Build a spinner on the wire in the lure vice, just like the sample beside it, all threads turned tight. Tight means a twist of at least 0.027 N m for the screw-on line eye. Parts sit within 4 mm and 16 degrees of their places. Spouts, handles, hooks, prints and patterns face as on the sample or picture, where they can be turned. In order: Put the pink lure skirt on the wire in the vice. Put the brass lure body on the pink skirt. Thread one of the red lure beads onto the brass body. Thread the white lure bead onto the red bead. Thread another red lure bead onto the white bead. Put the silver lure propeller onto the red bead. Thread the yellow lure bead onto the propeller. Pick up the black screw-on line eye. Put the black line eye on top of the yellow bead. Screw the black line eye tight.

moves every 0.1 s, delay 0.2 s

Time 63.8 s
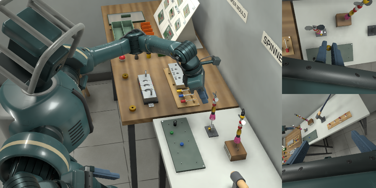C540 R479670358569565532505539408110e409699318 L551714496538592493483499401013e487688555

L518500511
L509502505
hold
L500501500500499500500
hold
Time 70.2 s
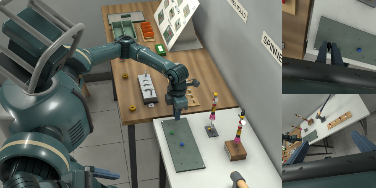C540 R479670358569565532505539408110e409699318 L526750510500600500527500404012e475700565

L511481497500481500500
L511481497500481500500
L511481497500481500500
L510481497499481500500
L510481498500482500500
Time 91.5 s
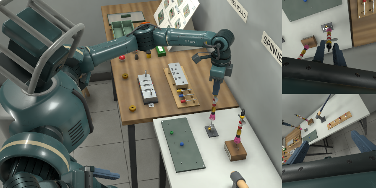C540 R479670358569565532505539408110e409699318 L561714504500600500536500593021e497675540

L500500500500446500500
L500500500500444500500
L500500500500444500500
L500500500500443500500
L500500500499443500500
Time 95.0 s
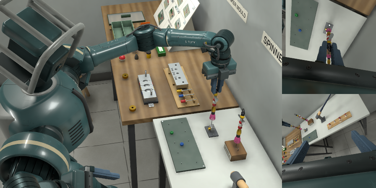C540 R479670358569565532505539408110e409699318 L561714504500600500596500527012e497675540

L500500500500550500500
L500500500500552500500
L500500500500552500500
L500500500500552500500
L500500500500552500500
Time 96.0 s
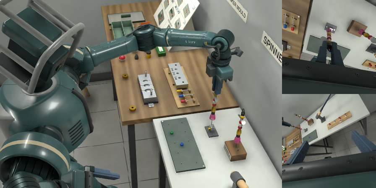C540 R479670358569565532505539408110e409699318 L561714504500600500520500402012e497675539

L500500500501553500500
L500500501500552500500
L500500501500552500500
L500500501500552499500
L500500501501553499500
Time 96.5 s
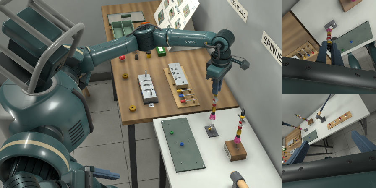C540 R479670358569565532505539408110e409699318 L561714504500600500432500427012e497675539

L500500501501553500500
L500500501501552500500
L500500501500548500500
L500500501500531500500
hold
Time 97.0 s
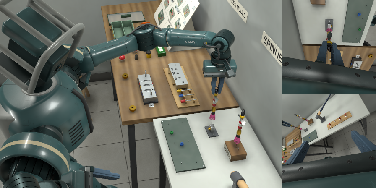C540 R479670358569565532505539408110e409699318 L561714504500600500401500514012e497675540

hold
hold
L500500501500512499500
L500500501501524499500
L500500501501528500500
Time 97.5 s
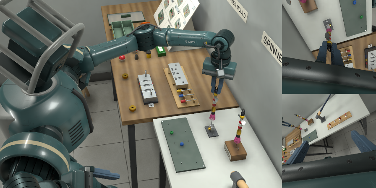C540 R479670358569565532505539408110e409699318 L561714504500600500408500540012e497675540

L500500501500526500500
L500500501500517500500
hold
hold
hold
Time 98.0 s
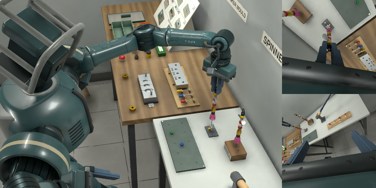C540 R479670358569565532505539408110e409699318 L561714504500600500432500573012e497675540

L500500500500501500514
hold
hold
hold
L500495500
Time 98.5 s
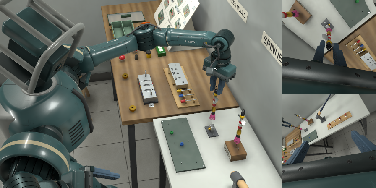C540 R479670358569565532505539408110e409699318 L561714504500600500433500574026e497675540

L500486500
L497475499
L491467498
L480467497e491477510
L466475495e481473523
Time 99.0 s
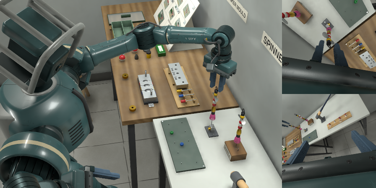C540 R479670358569565532505539408110e409699318 L561709504500600500433500574026e497672539

L461485494
L469491495
L482495497500500500500e492494510
hold
hold
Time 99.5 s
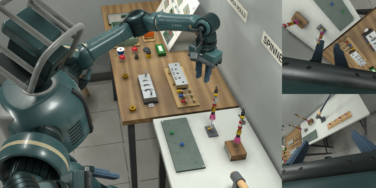C540 R479670358569565532505539408110e409699318 L545697502500600500433500574026e490663548

L500501500
hold
hold
hold
hold
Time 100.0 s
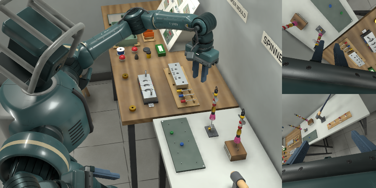C540 R479670358569565532505539408110e409699318 L544696501500600500433500574026e489662549

hold
hold
hold
hold
hold
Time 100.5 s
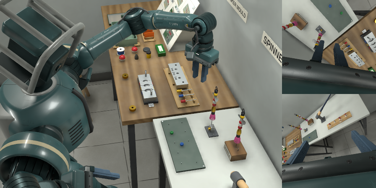C540 R479670358569565532505539408110e409699318 L544696501500600500433500574026e489662549

done
